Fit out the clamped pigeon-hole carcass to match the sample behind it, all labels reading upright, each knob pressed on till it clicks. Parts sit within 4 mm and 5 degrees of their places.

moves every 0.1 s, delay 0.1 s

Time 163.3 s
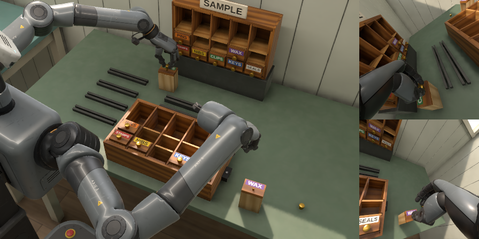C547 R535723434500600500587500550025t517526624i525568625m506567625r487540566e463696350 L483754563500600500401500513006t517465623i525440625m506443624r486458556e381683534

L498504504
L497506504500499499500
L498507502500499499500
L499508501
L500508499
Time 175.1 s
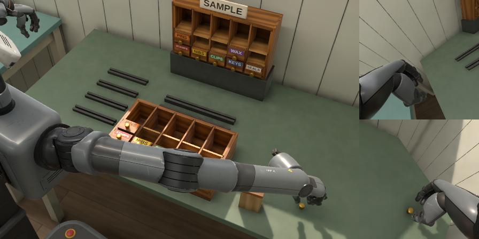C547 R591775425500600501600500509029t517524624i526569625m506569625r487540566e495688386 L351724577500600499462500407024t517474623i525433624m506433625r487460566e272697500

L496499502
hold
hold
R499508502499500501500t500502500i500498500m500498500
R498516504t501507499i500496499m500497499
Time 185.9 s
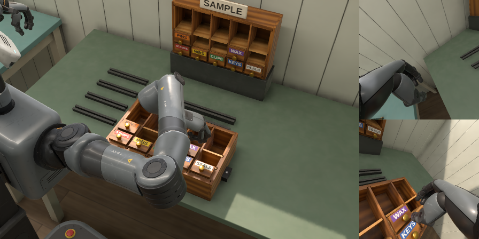C547 R504742459505600500600495503035t517521624i526573625m506573625r487540567e484678372 L347723579500600500465500406024t517474623i525433624m506433625r487460566e271697498

R519482495500482501500t500485500i501514500m500514500
R518481495500481501500e481508479
R518482494500481502500e483509482
R518482494500482502500e486507486
R518482494500482501500e489505490
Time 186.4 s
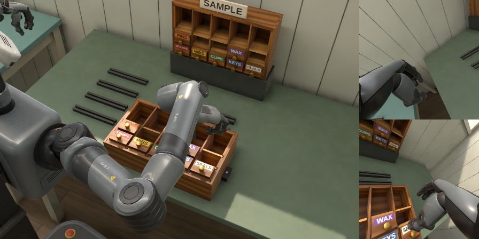C547 R514732457502600500593499537069t517504624i527589625m506590625r487540567e473681360 L347723579500600500465500406024t517474623i525433624m506433625r487460566e271697498

R518482494500482501500e492504493
R517484495500483501500e496504496
R514487496500486501500
R510491497500490501500
hold
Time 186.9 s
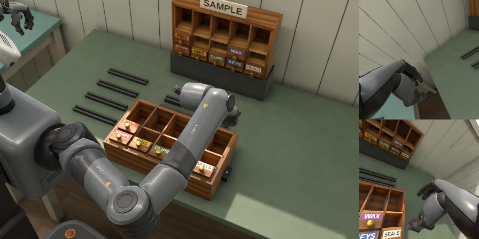C547 R522724455500600500579500561069t517504624i527589625m506590625r487540567e470683356 L347723579500600500465500406024t517474623i525433624m506433625r487460566e271697498

R500499500
hold
hold
hold
hold
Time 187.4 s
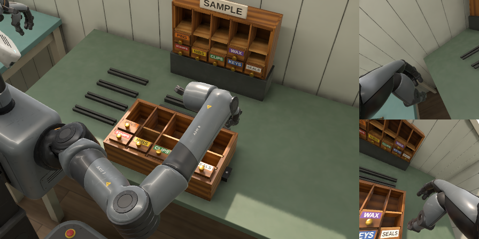C547 R523723455499600500577501564069t517504624i527589625m506590625r487540567e470683356 L347723579500600500465500406024t517474623i525433624m506433625r487460566e271697498

hold
hold
hold
hold
hold
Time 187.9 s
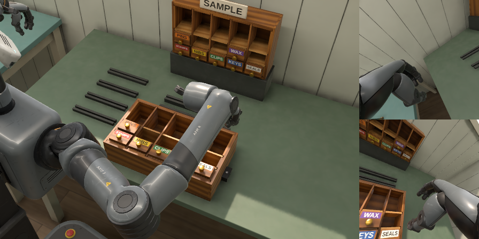C547 R523723455499600500577501564069t517504624i527589625m506590625r487540567e470683356 L347723579500600500465500406024t517474623i525433624m506433625r487460566e271697498

done
